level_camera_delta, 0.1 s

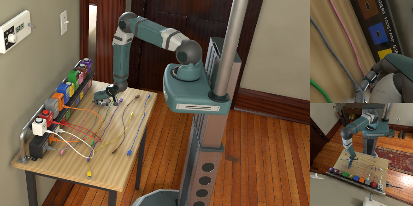R -169 1217 1776, 6 91 40, -99 0 14, 1, tips 18 34 106, 19 56 108, 7 44 64. Base. Camera 1216, 6 55 83, 99 -11 0

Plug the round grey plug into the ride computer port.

R503496499500500500499t501510495i502491495m500501500 B500500500
